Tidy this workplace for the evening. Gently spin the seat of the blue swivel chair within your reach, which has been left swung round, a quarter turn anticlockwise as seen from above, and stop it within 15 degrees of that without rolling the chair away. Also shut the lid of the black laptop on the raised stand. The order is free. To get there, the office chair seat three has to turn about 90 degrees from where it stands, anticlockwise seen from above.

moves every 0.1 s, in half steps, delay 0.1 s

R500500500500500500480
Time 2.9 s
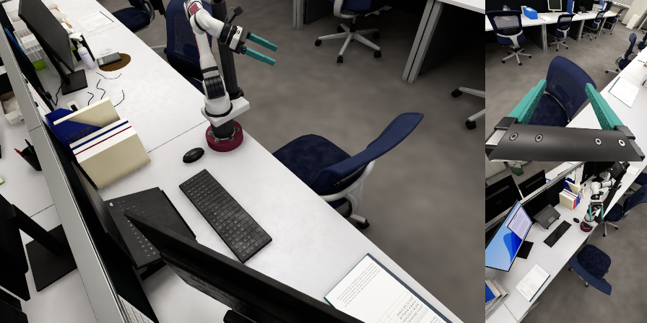C549 R513637478587546485485495401080

R498502488500504500500
R494504472501510503460
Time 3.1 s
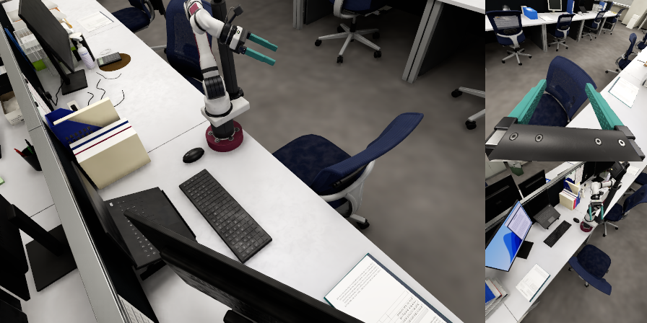C549 R513637477587546485485495401080

R487506447504518506500
R480508421506526507460
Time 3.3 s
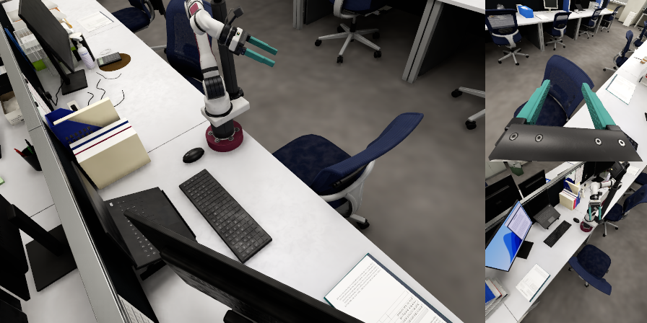C549 R512637473586548481481496402057

R473510399505532509470
R468512380507538509464
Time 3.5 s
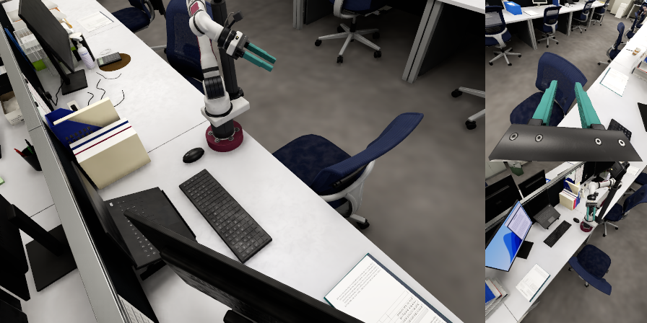C549 R510638463582551474471498404028

R463514371507540509500
R459516370506540511500
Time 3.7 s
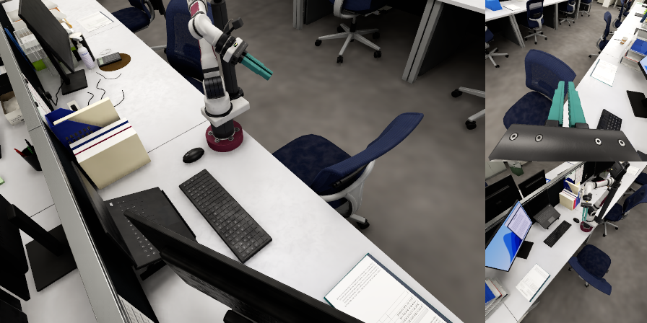C549 R507639453577554467461499408007

R457518369507540509500
R455518370505542509500
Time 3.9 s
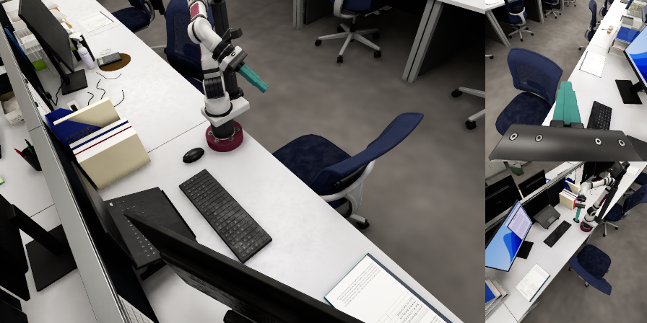C549 R502641436568559457446500416000

R447518373503542508500
R441518378504542506500
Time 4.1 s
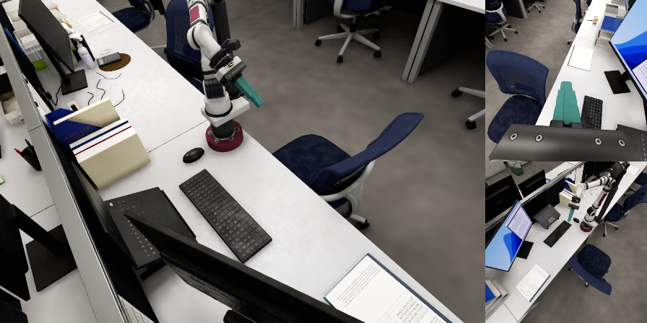C549 R497644421559563449434501425000

R433518383502544505500
R421518389500546504500
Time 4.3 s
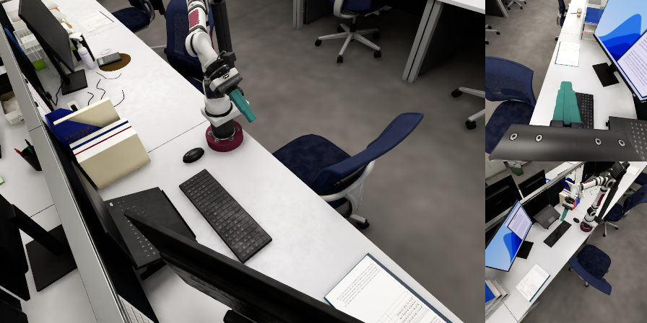C549 R491646408550565443424501435000

R407516398499546502500
R394514410497546501500
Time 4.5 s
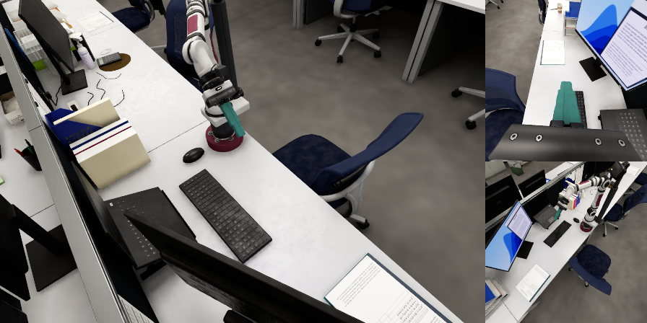C549 R482648396539566436414501449000

R382512427496546500500
R375510446496546500500
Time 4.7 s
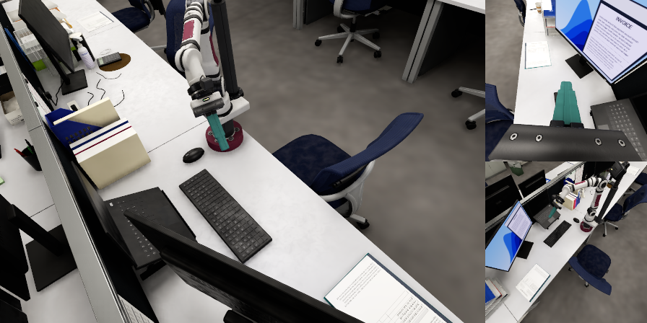C549 R470649387528566431407501463000

R368508463496546499500
R363506476496544499500
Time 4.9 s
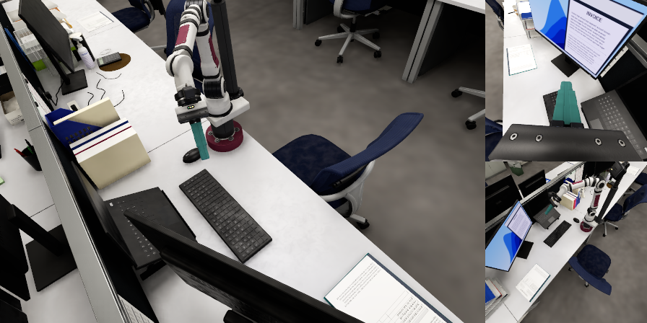C549 R456650382517565426402502479000

R360504490494542498500
R360504500494542498500
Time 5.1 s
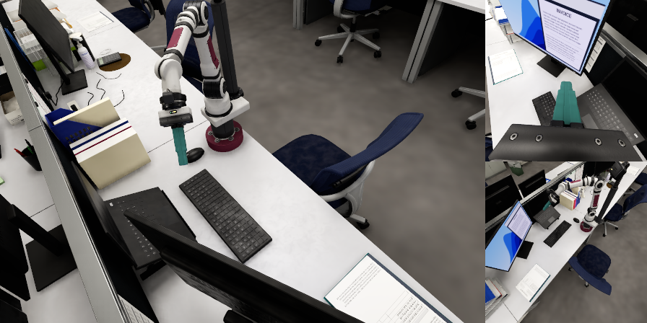C549 R441651379507564424400503494000

R361504509494542498500
R363504514494542498500
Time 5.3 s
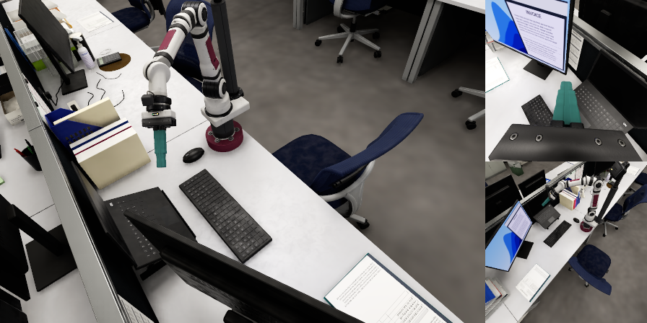C549 R426651380496563422401505509000

R373504516496538499500
R388502516496532500500
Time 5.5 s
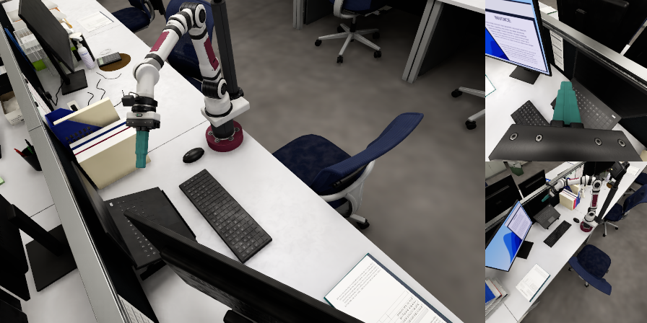C549 R412652381486561422403507523000

R412502515497526501500
R438502510497520501500
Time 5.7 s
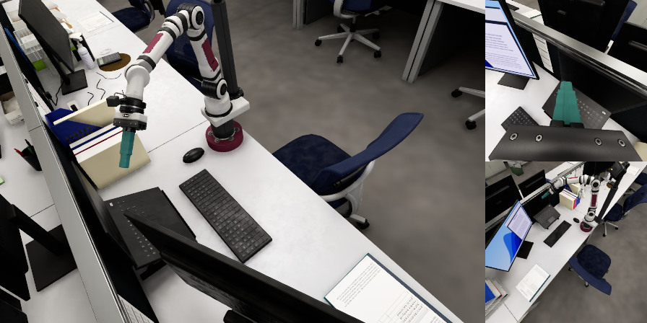C549 R403652382480561423405508531000

R463502507
hold
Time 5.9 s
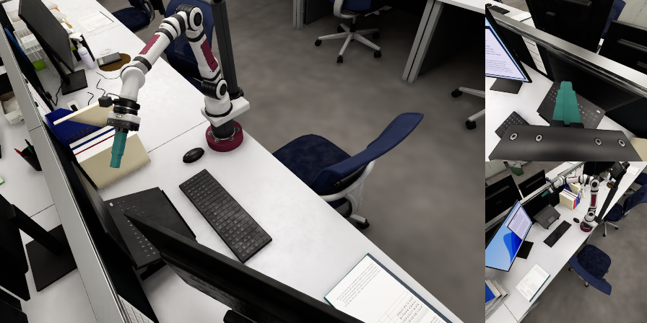C549 R395652383474560424408508538000

R496500500500502500500
hold
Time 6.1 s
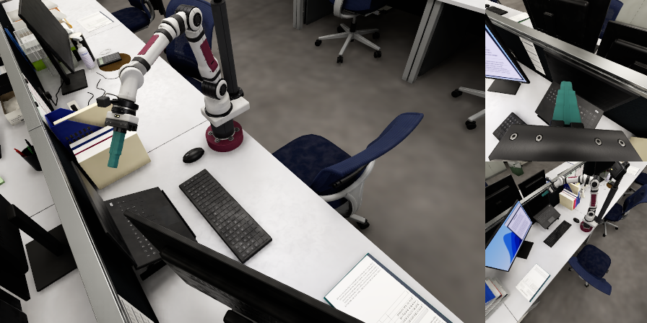C549 R394652384473560424408508539000

hold
R493498495501502503500
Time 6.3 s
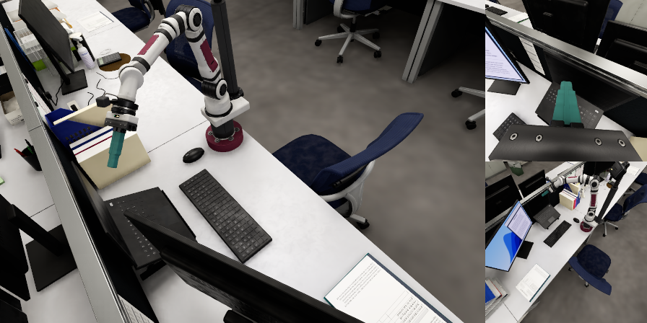C549 R394652384473560424408508539000

R482496486502502505500
R465494473503502510500
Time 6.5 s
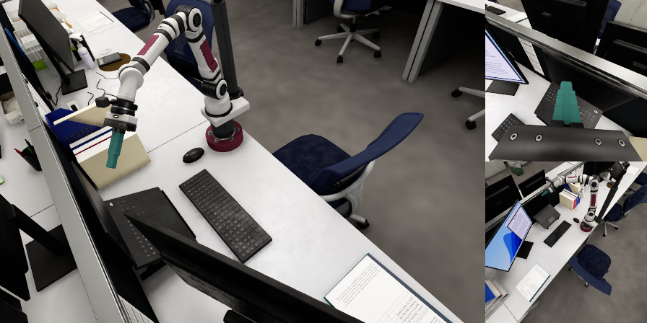C549 R393652383472560425408507540000

R449492465501502513500
R439494459502502518500
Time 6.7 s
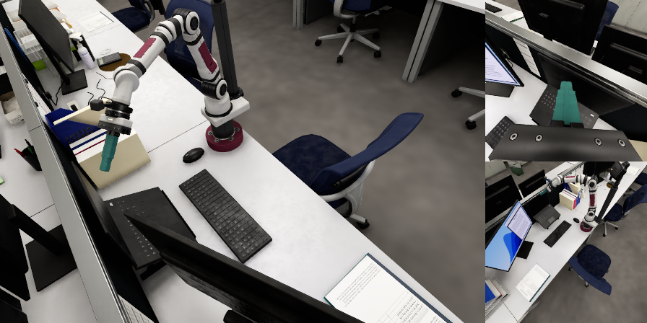C549 R388651379469560426408503540000

R432496454503504520500
R434508454503504519500
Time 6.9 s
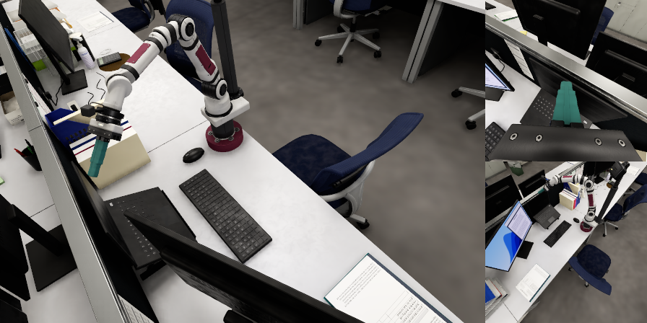C549 R381651374465558427409496541000

R440522461505504515500
R455534473507504509500
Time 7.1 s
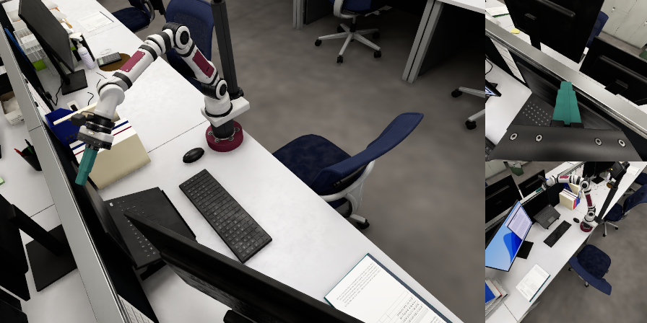C549 R374652369460558429410490542000

R475542488509502506500
R493540497506500500500
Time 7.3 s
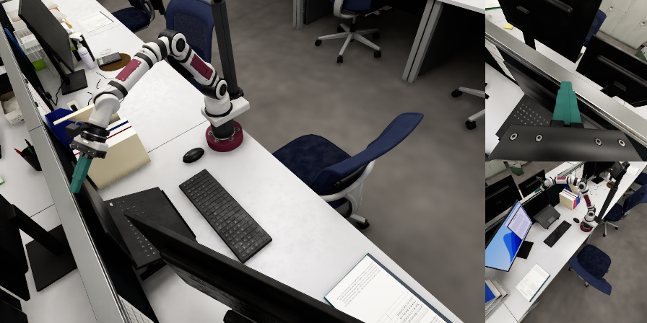C549 R370657367458559431411486543000

R500534500505500498500
R505520504
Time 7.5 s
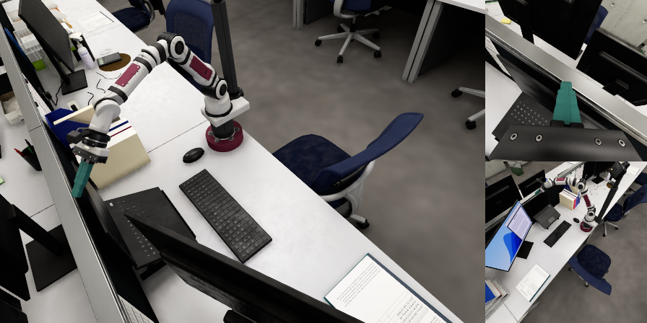C549 R370661367458561432410485542000

R512510509
R518504514501498498500
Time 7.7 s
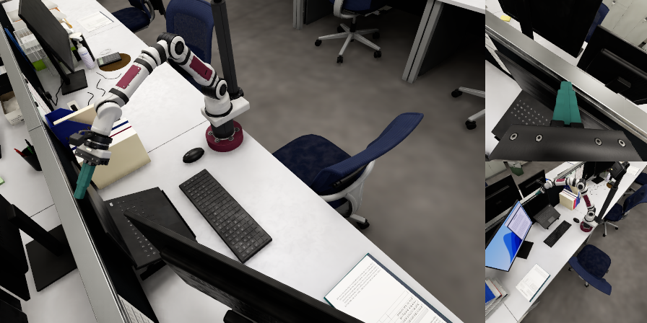C549 R370662367458561433410485542000

R525504519
R535508527503498497500
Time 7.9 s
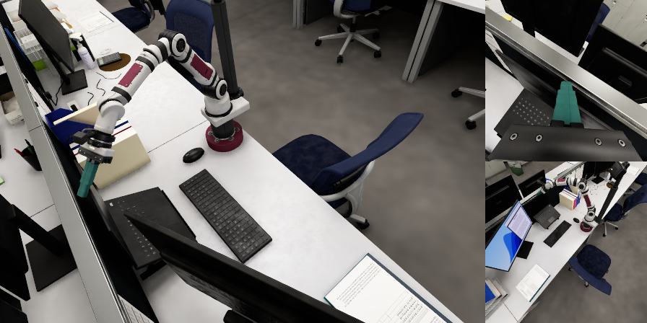C549 R373663369459561433410486541000

R543514532504496495500
R550520537502494494500
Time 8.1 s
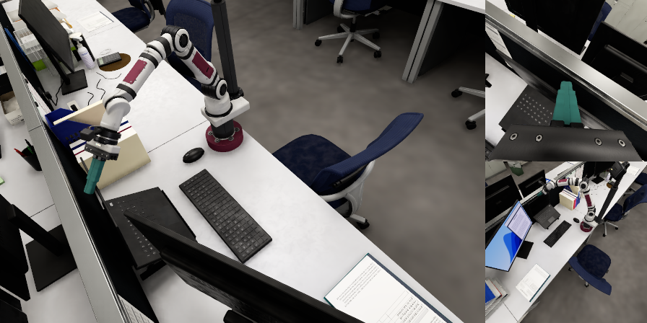C549 R377663372460562433410486541000

R553526540501494496500
R553534540503496497500
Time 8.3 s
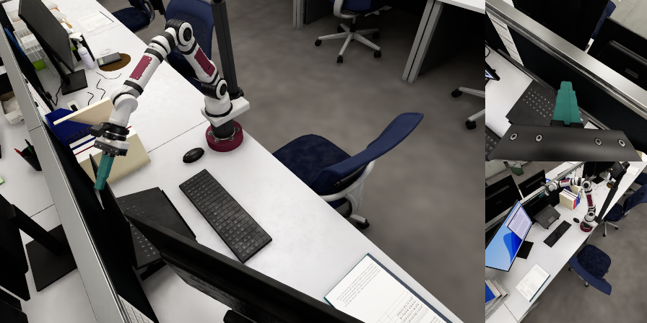C549 R383665376463563432409488538000

R552540538503496497500
R552544538503494497500
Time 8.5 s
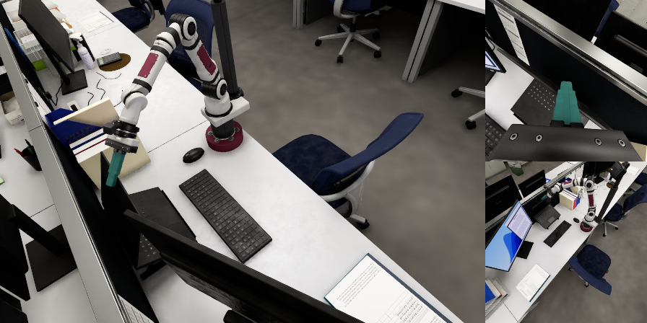C549 R387668380464563431408488538000

R552550538501494496500
R550556537501496496500
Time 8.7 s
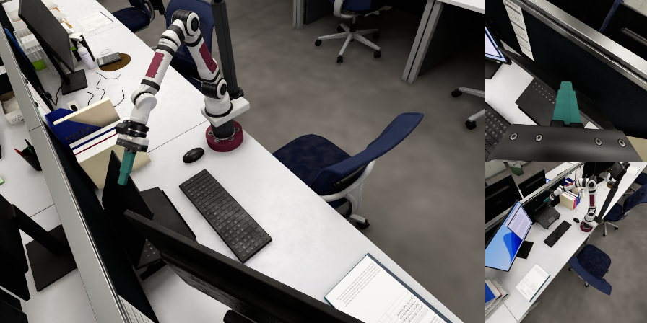C549 R394674385466564431407488535000

R547560534503496497500
R546564531503496497500
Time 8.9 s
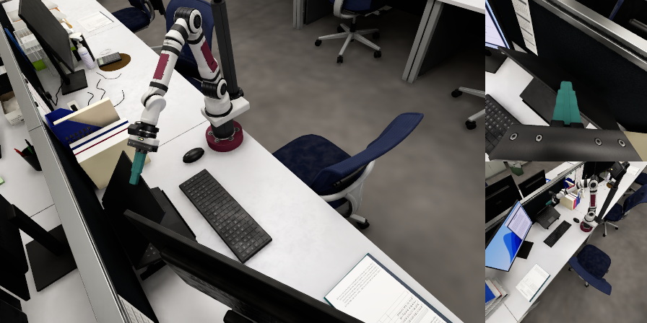C549 R399680389467564430407489534000

R542568530
R536572527504498500500
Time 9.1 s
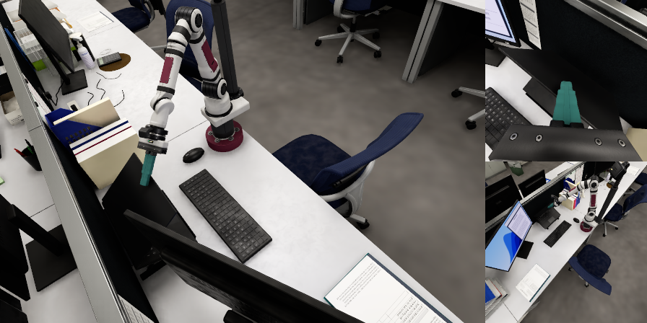C549 R404687392469564430406490533000

R533574524506498500500
R527576519508500501500
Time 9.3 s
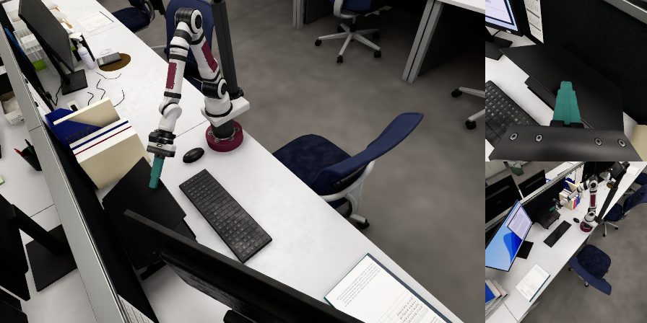C549 R407693395469565431406489532000

R522580515510500502500
R515582510510500502500
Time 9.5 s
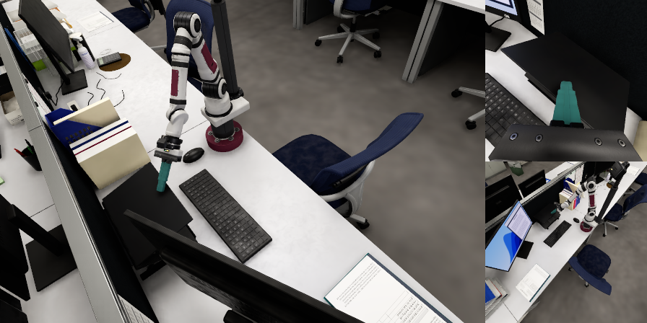C549 R410701397468566432406488532000

R507582505509502504500
R502576501509502504500
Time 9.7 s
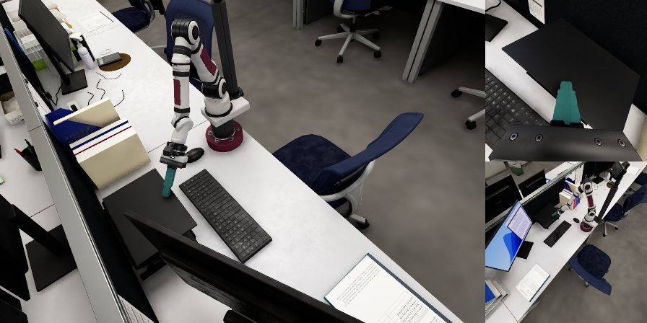C549 R412713398467569435406485532000

R498566499509502504500
R494552498507502505500
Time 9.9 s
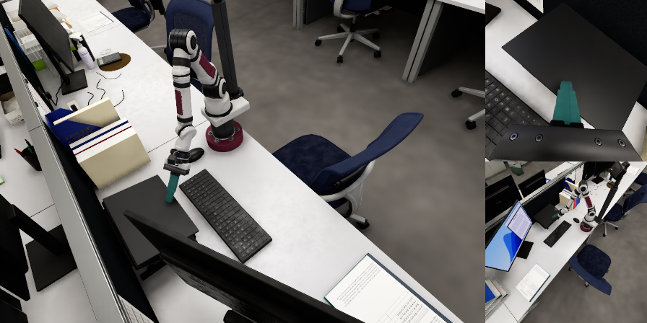C549 R412721398465570438407482532000

R493538495
R495528496501500503500
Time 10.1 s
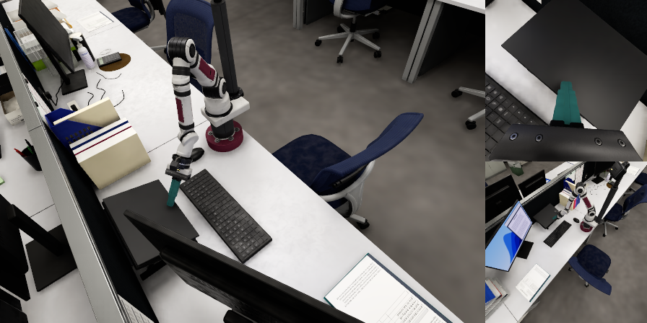C549 R411726398463571440408480532000

R494522498503500503500
R494518498
